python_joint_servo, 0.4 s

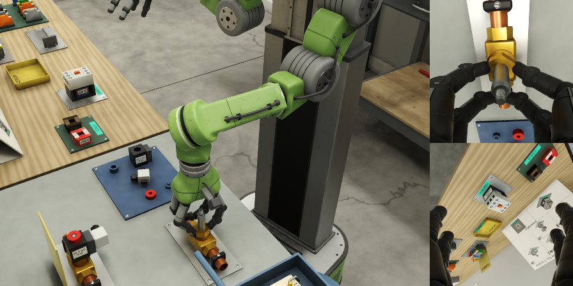R joints 90 -41 36 135 149 149 22, 195 -422 271, 46 -22 -86, 84 43 33, 126, tips 18 -74 147, 18 74 147, -18 74 147, -18 -74 147. L joints -8 7 14 77 138 121 -54, 498 141 58, -1 0 -100, 94 -35 -1, 22, tips 19 19 144, 18 -20 145, -18 -5 139, -18 4 139. Torso joints 810. Base. Camera 1005 664 830, -58 -54 -61, -68 73 0
right.servo_j([1.579, -0.716, 0.633, 2.354, 2.609, 2.592, 0.382])
right.gripper.move(0.126)
right.move_thumb(0.018, -0.074, 0.147)
right.move_index(0.018, 0.074, 0.147)
right.move_middle(-0.018, 0.074, 0.147)
right.move_ring(-0.018, -0.074, 0.147)
left.servo_j([-0.135, 0.131, 0.239, 1.335, 2.413, 2.119, -0.948])
left.gripper.move(0.022)
left.move_thumb(0.019, 0.019, 0.144)
left.move_index(0.018, -0.020, 0.145)
left.move_middle(-0.018, -0.005, 0.139)
left.move_ring(-0.018, 0.004, 0.139)
torso.move(0.810)
base.move(0.000, 0.000, 0.000)

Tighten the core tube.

right.servo_j([1.579, -0.729, 0.641, 2.344, 2.632, 2.560, 0.399])
left.servo_j([-0.109, 0.086, 0.240, 1.385, 2.413, 2.121, -1.925])
left.gripper.move(0.008)
left.move_thumb(0.019, -0.021, 0.119)
left.move_index(0.018, 0.034, 0.104)
left.move_middle(-0.018, 0.032, 0.110)
left.move_ring(-0.018, -0.031, 0.111)
torso.move(0.813)
